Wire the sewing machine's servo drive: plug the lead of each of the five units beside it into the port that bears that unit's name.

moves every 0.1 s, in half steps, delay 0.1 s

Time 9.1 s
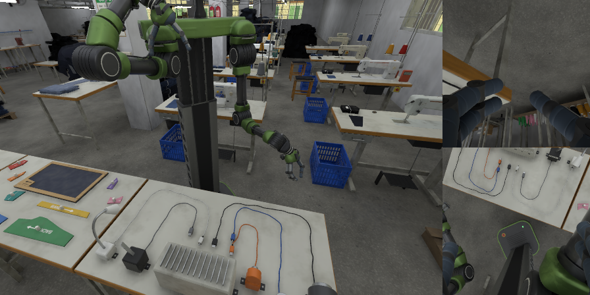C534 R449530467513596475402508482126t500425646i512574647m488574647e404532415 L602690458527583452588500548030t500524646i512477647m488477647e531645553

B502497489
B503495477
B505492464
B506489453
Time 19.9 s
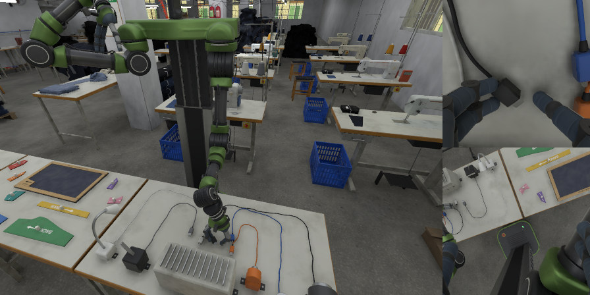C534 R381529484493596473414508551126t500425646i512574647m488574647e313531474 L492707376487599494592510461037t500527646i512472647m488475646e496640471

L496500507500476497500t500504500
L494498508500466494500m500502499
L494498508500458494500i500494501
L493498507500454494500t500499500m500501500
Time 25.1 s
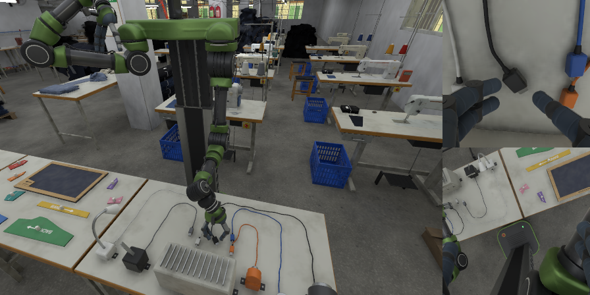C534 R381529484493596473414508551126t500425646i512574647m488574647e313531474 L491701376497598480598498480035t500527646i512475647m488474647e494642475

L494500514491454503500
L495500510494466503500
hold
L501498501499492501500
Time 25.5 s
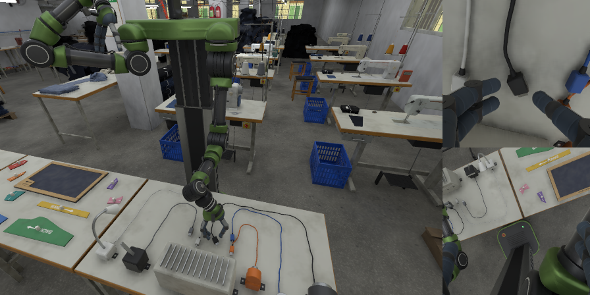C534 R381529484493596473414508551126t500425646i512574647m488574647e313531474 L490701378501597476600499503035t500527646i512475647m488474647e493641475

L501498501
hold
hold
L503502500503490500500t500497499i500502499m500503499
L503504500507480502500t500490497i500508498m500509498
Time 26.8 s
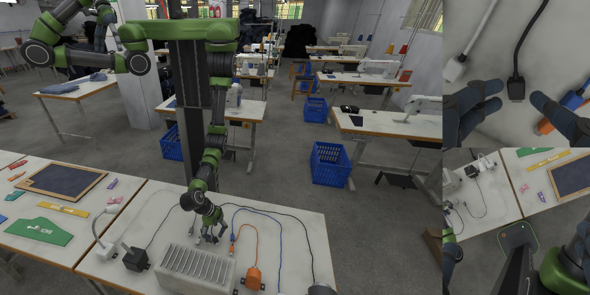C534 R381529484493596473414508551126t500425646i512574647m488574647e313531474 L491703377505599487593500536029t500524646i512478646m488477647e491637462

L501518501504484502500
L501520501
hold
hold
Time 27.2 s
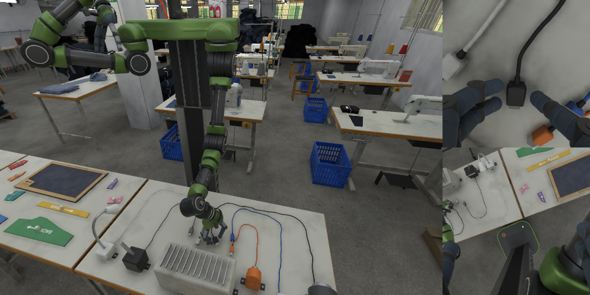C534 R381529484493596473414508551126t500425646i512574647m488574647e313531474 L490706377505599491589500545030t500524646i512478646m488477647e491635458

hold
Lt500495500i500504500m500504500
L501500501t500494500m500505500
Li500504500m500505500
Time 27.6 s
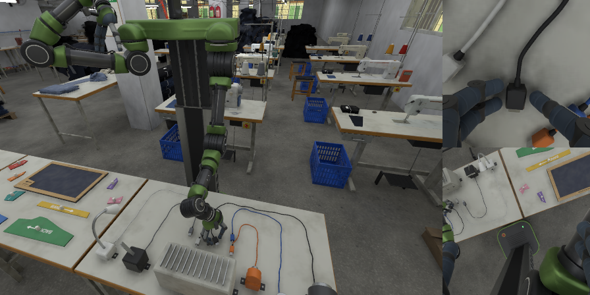C534 R381529484493596473414508551126t500425646i512574647m488574647e313531474 L491707377505599490589500546027t500522646i512479646m488478647e491634457

Lt500494500i500504500m500505500
Lt500494500i500504500m500505500
Lt500499500i500500501m500501500
Lt500486493i500510496m500511495
Lt500472484i500521490m500522490
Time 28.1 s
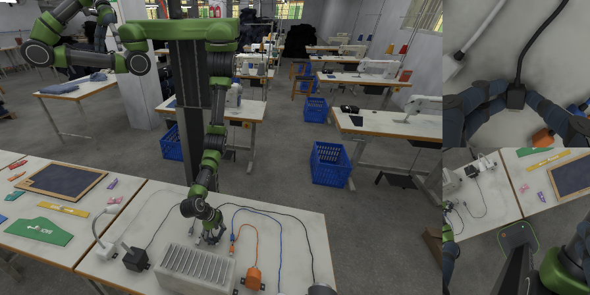C534 R381529484493596473414508551126t500425646i512574647m488574647e313531474 L490707377505599490589500546019t500518646i512481647m488482647e490634457

Lt500464477i500529485m500530485
Lt500466479
Li500529486
Lt500468480m500530485
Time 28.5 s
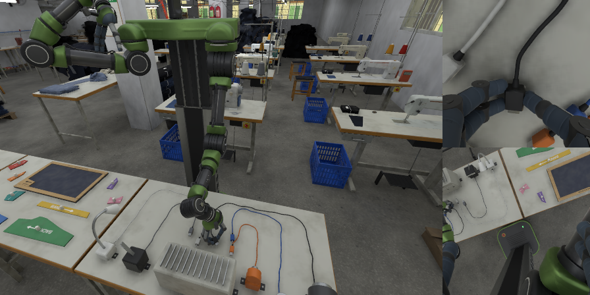C534 R381529484493596473414508551126t500425646i512574647m488574647e313531474 L490707377505599490589500546015t500515644i512482646m488483646e490634457

hold
L501500501
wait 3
L501478501501504501500
L501456501501510501500
L500444497500522503500
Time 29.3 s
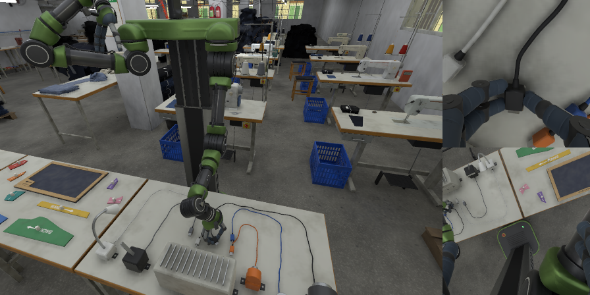C534 R381529484493596473414508551126t500425646i512574647m488574647e313531474 L490706377505599491589500545015t500515644i512482646m488483646e491634458

L499444496498534504500
L495448491500544506500
L492454488500550506500
L485462478500552506500t500469481i500530485
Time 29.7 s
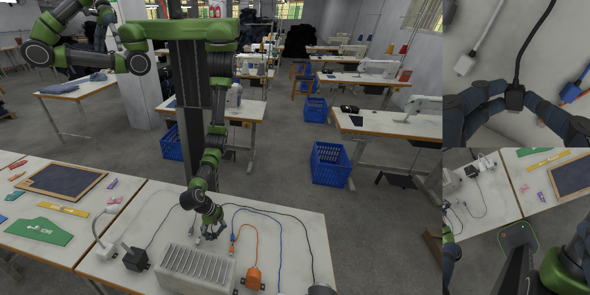C534 R381529484493596473414508551126t500425646i512574647m488574647e313531474 L490697376501600490596502528015t500515644i512482646m488483646e491636461

L480474472498552504500
L479486465498550504500
L482496460498550504500
L485502457500550506500
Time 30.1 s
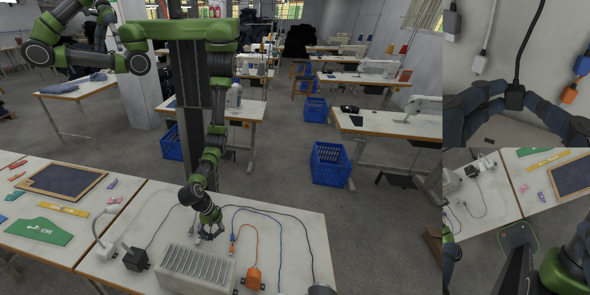C534 R381529484493596473414508551126t500425646i512574647m488574647e313531474 L486693371495599491600505500015t500515644i512482646m488483646e491636461

L486504453500550506500
L486504450498538504500
L488504449498524504500
L490502460499512501500
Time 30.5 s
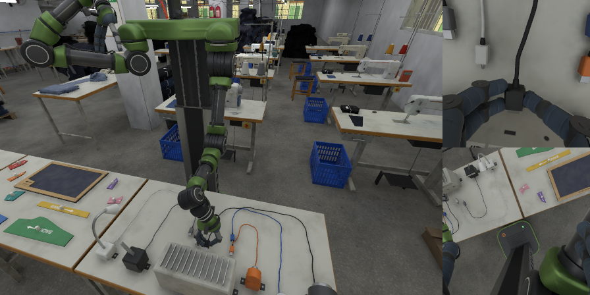C534 R381529484493596473414508551126t500425646i512574647m488574647e313531474 L484694364491599492597507475015t500515644i512482646m488483646e491635458

hold
hold
hold
hold
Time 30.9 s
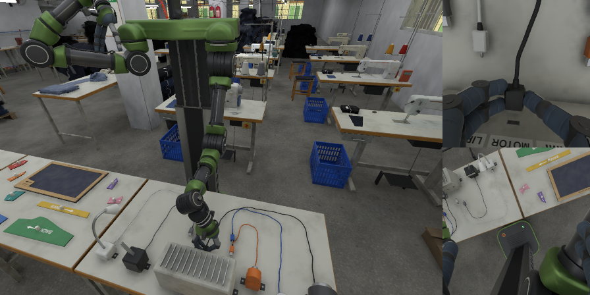C534 R381529483493596473414508551126t500425646i512574647m488574647e313531474 L483694360490599493596507472015t500515644i512482646m488483646e490632453

L500496494
L499496487
L499496482
L498498483
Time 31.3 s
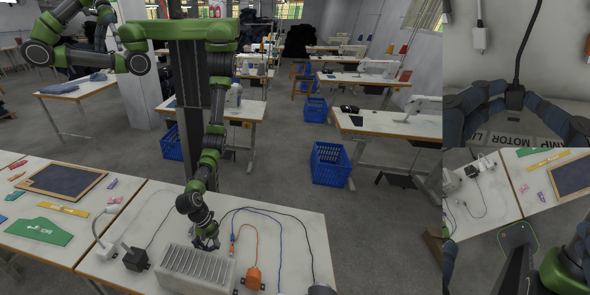C534 R381529484493596473414508551126t500425646i512574647m488574647e313531474 L482694358490599492596507472015t500515644i512482646m488483646e490632453

L499498484t500469482i500530484m500531484
L498498486
L498498486
L498498486
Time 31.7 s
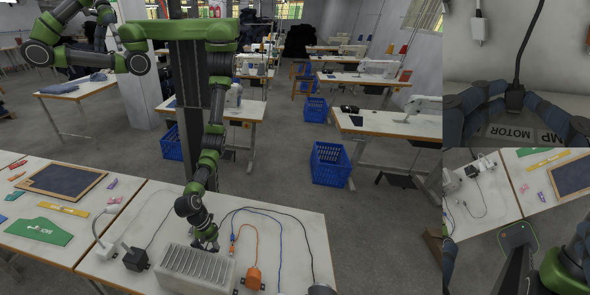C534 R381529484493596473414508551126t500425646i512574647m488574647e313531474 L482694356490599493596507472015t500515644i512482646m488483646e489630450

L496496484
L495496480
L494498476
L495498474
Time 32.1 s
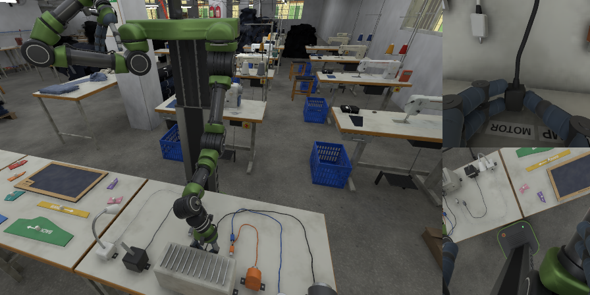C534 R381529484493596473414508551126t500425646i512574647m488574647e313531474 L481694355490599493596507472015t500515644i512482646m488483646e488628447

L494498470t500467480i500528487m500529486
L495496472
hold
L494496473
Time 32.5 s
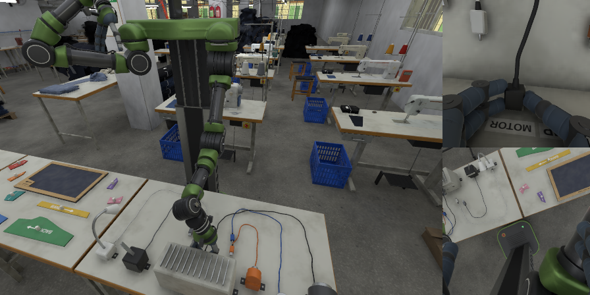C534 R381529485493596472414508551126t500425646i512574647m488574647e313532473 L481694354490599494595508471015t500514644i512482646m488482646e488626445

hold
hold
L496496481
L499496490
L501496499
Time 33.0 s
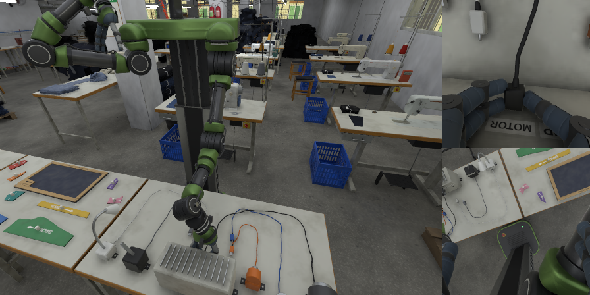C534 R381529485493596472414508551126t500425646i512574647m488574647e314532473 L481694354490599494595508471015t500514644i512482646m488483646e488626445

L501496504t500474486i500522491m500523491
L501496504t500491496i500508497m500508497
L501496504t500501500i500499500m500499500
Lt500502500i500498500m500498500
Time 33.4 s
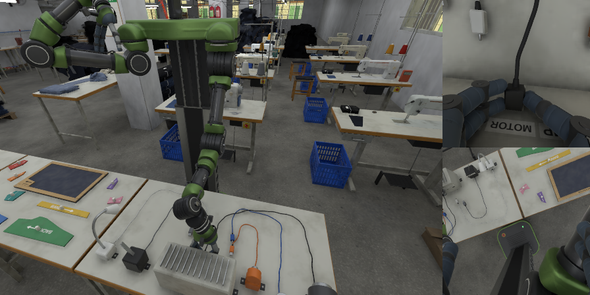C534 R381529483493596473414508551126t500425646i512574647m488574647e313532473 L481694354490599493595507471017t500515644i512482646m488482647e488628447

Lt500503500i500497500m500497500
Lt500503500i500496500m500496500
Lt500506501m500495500
Li500498500m500495500
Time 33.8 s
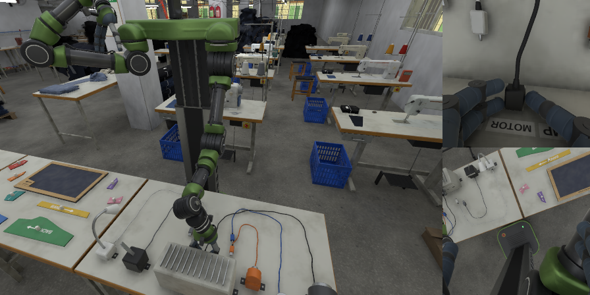C534 R381529484493596473414508551126t500425646i512574647m488574647e313531474 L481694354490599492596507472024t500519644i512478647m488479647e488628447

Lt500504501m500496500
Lm500497500
Lt500501500
Lt500501500
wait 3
Lm500501500
hold
hold
L501480513496500501500t500499500i500501500
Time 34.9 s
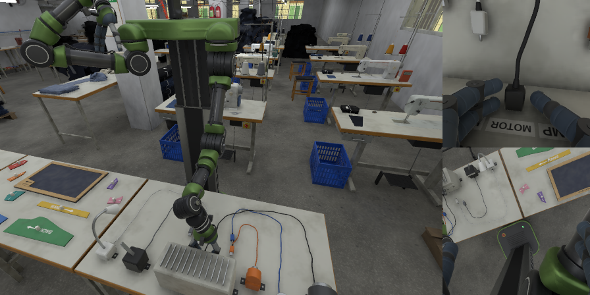C534 R381529484493596473414508551126t500425646i512574647m488574647e313531474 L481694354490599492596507472031t500524645i512477647m488475646e489628448

L502464526490500501500t500492498i500507499m500506499
L500454547479500503500t500481493i500515495m500514496
L498456565469502505500t500472487i500522491m500522492
L492470579462502506500t500505502i500496501m500499501
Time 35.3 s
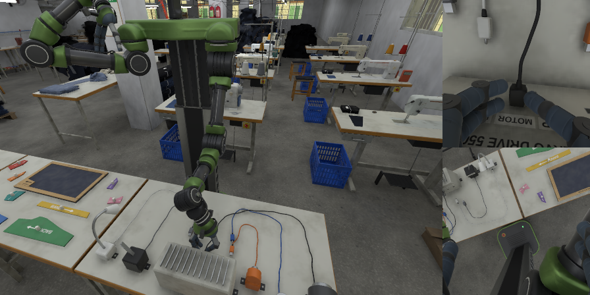C534 R381529483493596473414508551126t500425646i512574647m488574647e313531474 L481689358489598486596506471011t500513642i512486644m488484644e489632453

L484486586457504507500
L477508584456504508500m500488505
L475526578456504508500i500494502
L481542567459502508500
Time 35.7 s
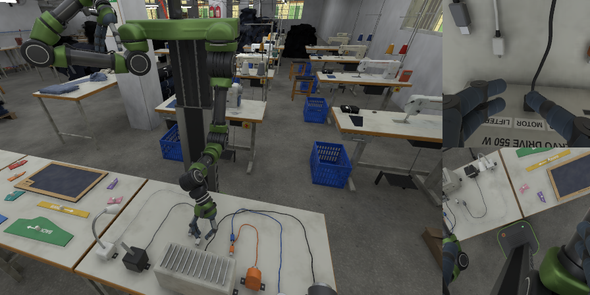C534 R381529484493596473414508551126t500425646i512574647m488574647e313531474 L478687370485592464595503468023t500521645i512480646m488481646e493642476

L488550555463502507500
L496540537473502506500
L498524521
hold
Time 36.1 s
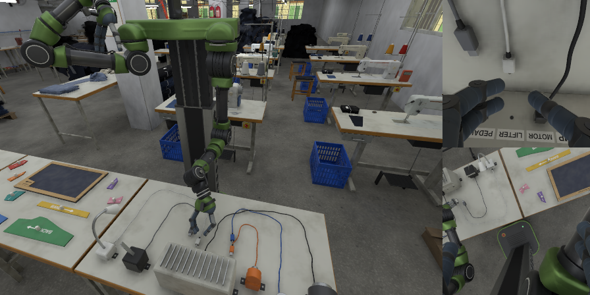C534 R381529484493596473414508551126t500425646i512574647m488574647e313531474 L476694378482583448594500467026t500522645i512479647m488479647e498645493

hold
hold
hold
L496504498511498498500
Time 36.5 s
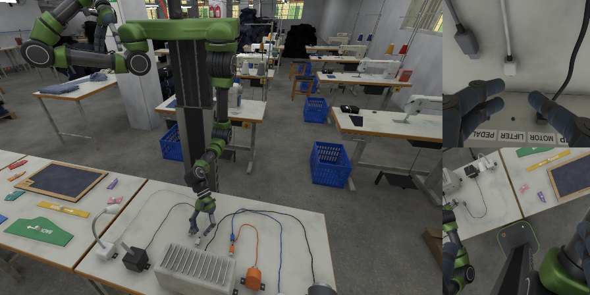C534 R381529484493596473414508551126t500425646i512574647m488574647e313531473 L476694378481582446594500467026t500522645i512479647m488479647e498645496

L490508493521496494500
L486514488531494490500
L485518487534494490500
L488520490537494490500
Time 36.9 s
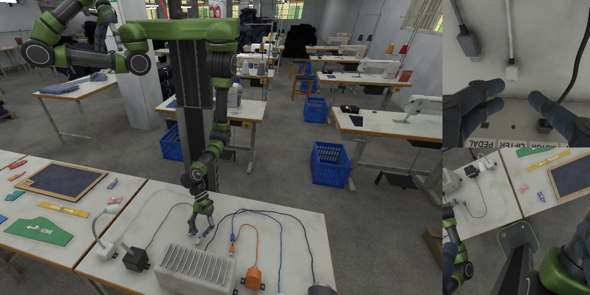C534 R381529484493596473414508551126t500425646i512574647m488574647e313531474 L474696377485588455595500469026t500522645i512479647m488479647e496644490

L490522493537494490500
L493522496537494490500
L494524497536494489500
L497526497534494490500
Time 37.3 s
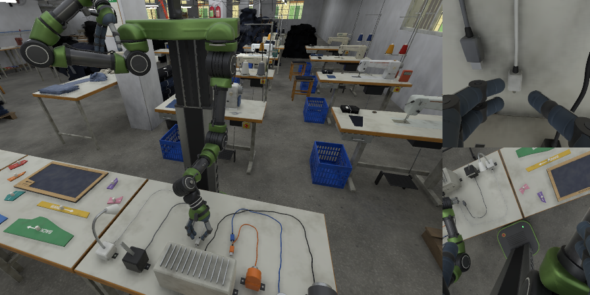C534 R381529484493596473414508551126t500425646i512574647m488574647e313531474 L473700376492596474596501472026t500522645i512479647m488479647e492642478

L497526497531494490500
L500526497521496494500
L500524500
L503518503
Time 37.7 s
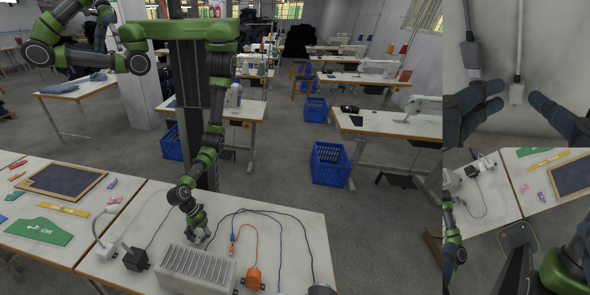C534 R381529484493596473414508551126t500425646i512574647m488574647e313531474 L472705376497599489597500475026t500522645i512479647m488479647e488638467

L503510503
hold
Lt500496500i500504500m500504500
Lt500495500i500505500m500505500
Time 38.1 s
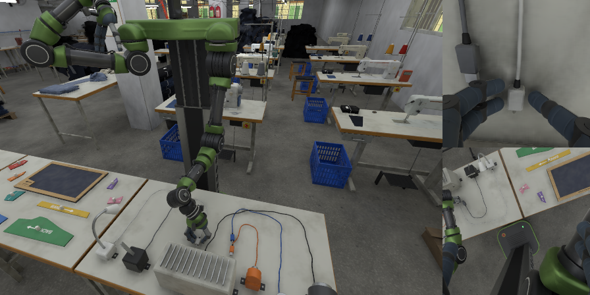C534 R381529484493596473414508551126t500425646i512574647m488574647e313531474 L472707376497599490597500475025t500522645i512479647m488479647e487638466

Li500505500m500505500
Lt500495500i500505500m500505500
Lt500495500i500505500m500505500
Lt500499500i500501500m500501500
Lt500487494i500511496m500511496
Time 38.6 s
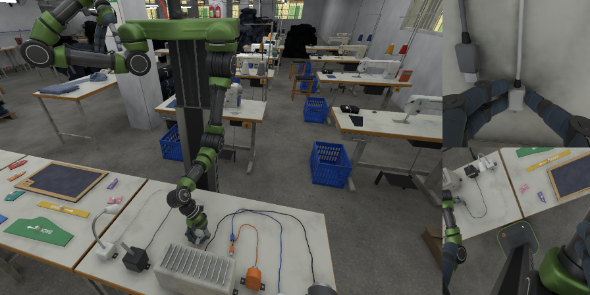C534 R381529484493596473414508551126t500425646i512574647m488574647e313531474 L472707376497599490597500475015t500517646i512484647m488484647e487638466

Lt500474485i500521490m500522489
Lt500465477i500529484m500529484
Lt500467479
Lt500470482i500528485m500528485
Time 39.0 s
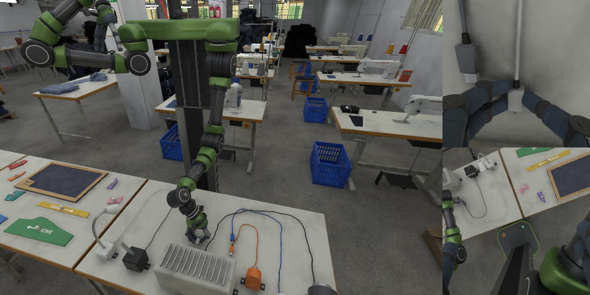C534 R381529484493596473414508551126t500425646i512574647m488574647e313531474 L472707376497599490597500475011t500513644i512485647m488485647e487638466

Lt500476487i500524488m500524488
Lt500478489i500522490m500522490
hold
hold
hold
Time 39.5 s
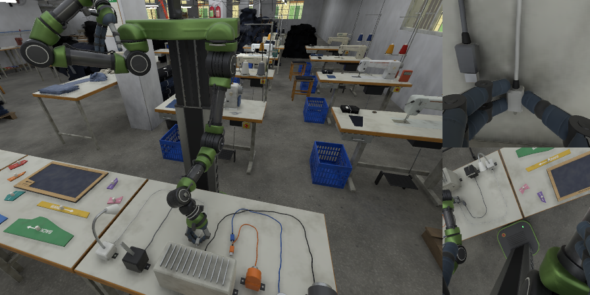C534 R381529484493596473414508551126t500425646i512574647m488574647e313531474 L472707376497599490597500475011t500514644i512485647m488486647e487638466

L504478502
L510454502
L525426501501502504500
L545412499503504506500
L573416490504506510500
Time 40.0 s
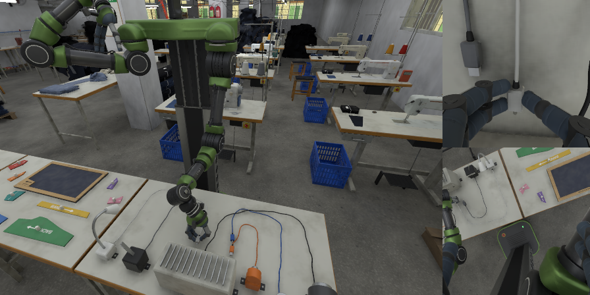C534 R381529484493596473414508551126t500425646i512574647m488574647e313531474 L473701376497599490597500475011t500514644i512485647m488486647e488638467

L594432481504508510500
L607460466505508512500
L605486451504508510500
L580508433504508510500
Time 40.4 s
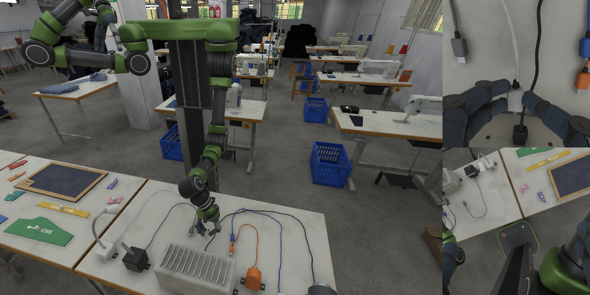C534 R381529484493596473414508551126t500425646i512574647m488574647e313531474 L486690373491599492596506472011t500514644i512485647m488486647e493639467

L551522423
L520526424501504504500t500477488i500524488m500524488
L502522438t500473486i500527487m500526487
L496514460t500470483i500529484m500529485
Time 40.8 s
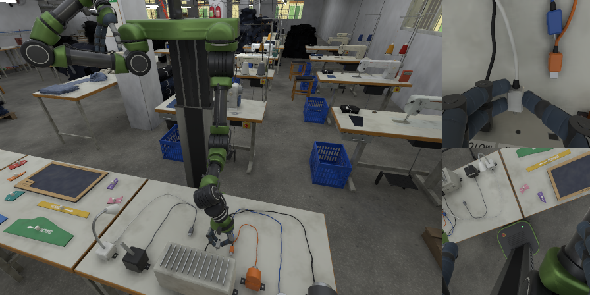C534 R381529484493596473414508551126t500425646i512574647m488574647e313531474 L496692362486599495594511468011t500514644i512485647m488486647e495634457

Lt500469482i500530484m500530484
Lt500474486i500527486m500526487
Lt500479490i500522489m500522489
hold
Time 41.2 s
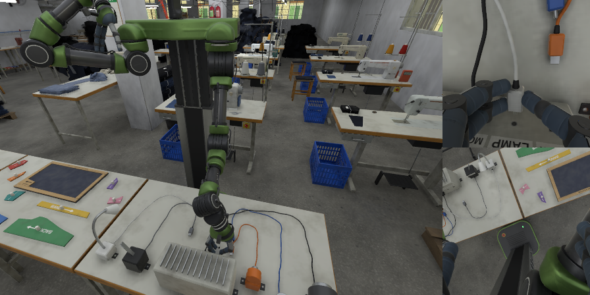C534 R381529484493596473414508551126t500425646i512574647m488574647e313531474 L495694357486599495594512468011t500513644i512485646m488486647e495632452

hold
L497500494
L495498486499500499500
L495498483
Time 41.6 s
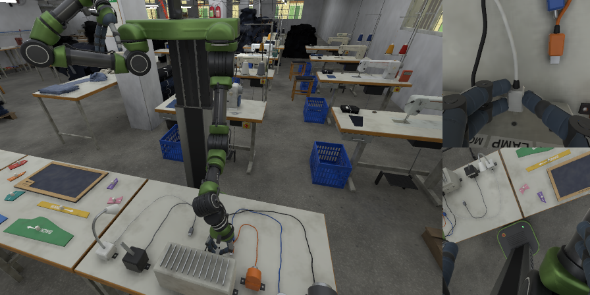C534 R381529484493596473414508551126t500425646i512574647m488574647e313531474 L495694357486599495594512468011t500514644i512485646m488486646e495631451

L495498483
L495498486
L496498487
L498500486
